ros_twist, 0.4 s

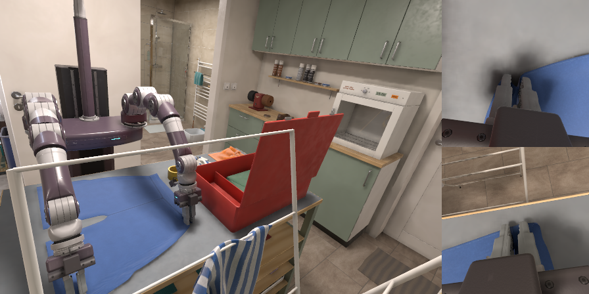R 762 -185 860, 58 0 -81, -1 -100 0, 13. L 643 199 858, 25 0 -97, 0 -100 0, 14. Base. Camera 1213 -194 1462, -70 61 -38, 61 78 13

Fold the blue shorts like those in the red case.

right_twist: {linear: {x: -0.001, y: 0.012, z: 0.000}, angular: {x: 0.00, y: 0.02, z: 0.00}}
right_gripper: {position: 0.007}
left_twist: {linear: {x: 0.001, y: -0.012, z: 0.000}, angular: {x: 0.02, y: -0.01, z: 0.01}}
left_gripper: {position: 0.005}
cmd_vel: {linear: {x: 0.000, y: 0.000}, angular: {z: 0.000}}
